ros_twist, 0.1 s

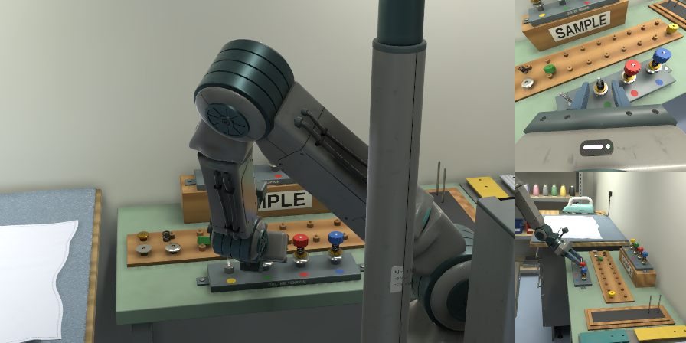R 460 167 55, 75 -35 -57, -42 -91 0, 42. Base. Camera -845 465 791, 90 -20 -40, -22 -97 -2

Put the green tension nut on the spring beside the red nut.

twist: {linear: {x: 0.042, y: -0.019, z: 0.008}, angular: {x: 0.18, y: 0.36, z: 0.00}}
gripper: {position: 0.042}
cmd_vel: {linear: {x: 0.000, y: 0.000}, angular: {z: 0.00}}
